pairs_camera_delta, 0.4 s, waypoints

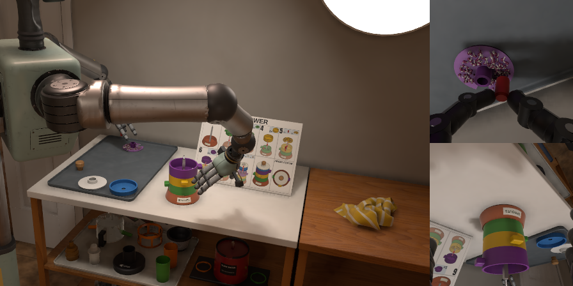R 3 131 1645, -37 58 73, -80 19 -56, 126, tips 0 -75 145, 23 74 147, 0 74 147, -23 74 147. L -435 -62 2213, 21 79 57, -62 -35 70, 10, tips 0 15 145, 23 -90 139, 0 -13 146, -23 -87 141. Base. Camera 937, 6 -92 -39

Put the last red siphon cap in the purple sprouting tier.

R: position x=+0 y=+0 z=+0 thumb thumb_x=+0 thumb_y=+0 thumb_z=+0 index index_x=+0 index_y=+0 index_z=+0 middle middle_x=+0 middle_y=+0 middle_z=+0 ring ring_x=+0 ring_y=+0 ring_z=+0 | L: position x=+73 y=+10 z=-87 rotation rx=-0.3 ry=+5.1 rz=+2.5 grip=-10 thumb thumb_x=+0 thumb_y=-5 thumb_z=-2 index index_x=+0 index_y=+0 index_z=-1 middle middle_x=+0 middle_y=+8 middle_z=-3 ring ring_x=+0 ring_y=+5 ring_z=+2 | base forward=+0 left=+0 turn_left=+0.0
